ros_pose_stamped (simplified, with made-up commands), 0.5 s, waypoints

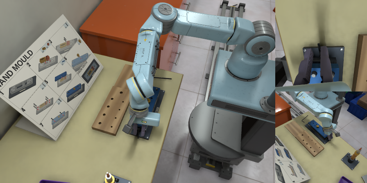R 422 485 783, -5 34 -94, 99 15 0, 17. Camera 289 852 1520, 21 -58 -79, -95 -33 -1
pose: {position: {x: 0.4222, y: 0.4847, z: 0.7833}, orientation: {x: -0.642, y: -0.746, z: -0.114, w: 0.132}}
gripper: {position: 0.0166}

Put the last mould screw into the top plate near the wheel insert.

pose: {position: {x: 0.4194, y: 0.4840, z: 0.7647}, orientation: {x: -0.643, y: -0.746, z: -0.114, w: 0.132}}
gripper: {position: 0.0171}
